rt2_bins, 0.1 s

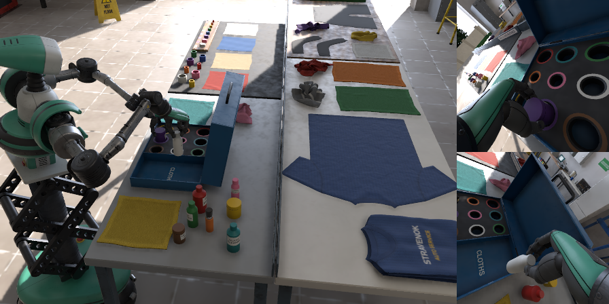R 429 -384 1071, -1 0 -100, 100 -1 -1, 16, tips 15 29 125, 24 62 126, 7 59 125, -10 43 56, -22 42 51. L 518 -64 881, 3 1 -100, -100 -9 -3, 45, tips 15 -15 125, 23 -74 126, 6 -74 125, -10 -43 55, -22 -42 51. Base. Camera -283 -1634 2002, 50 64 -58, 79 -61 0

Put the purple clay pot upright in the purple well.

0 128 128 128 128 128 128 254 128 128 128 128 128 128 128 128 128 128 128 128 128 128 128 128 128 125 128 128 128 177 128 128 128 128 128 128 128 128 128 128 128 128 128 128 128 128 128 128
